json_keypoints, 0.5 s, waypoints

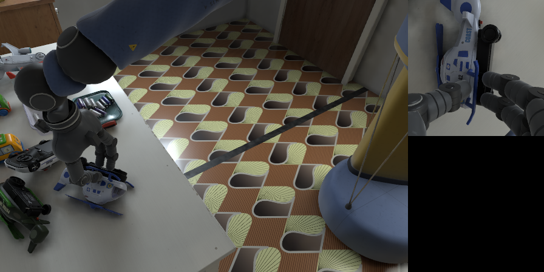R 622 -1049 842, -16 4 -99, -98 11 17, 12, tips 0 -18 177, 15 17 178, -15 17 178. Camera 981 -728 1378, -69 -14 -71, -22 98 2
{"arm": {"points": [641.9, -1053.8, 960.7, 638.1, -1050.9, 839.7, 606.5, -1047.2, 845.2], "thumb": [0.0, -17.7, 176.8], "index": [15.2, 17.3, 178.2], "middle": [-15.2, 17.1, 178.1]}}

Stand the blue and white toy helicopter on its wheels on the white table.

{"arm": {"points": [642.1, -1053.2, 960.6, 632.4, -1049.7, 840.6, 612.7, -1047.4, 843.9], "thumb": [0.0, -7.9, 175.3], "index": [15.2, 9.4, 177.6], "middle": [-15.2, 9.5, 177.4]}}
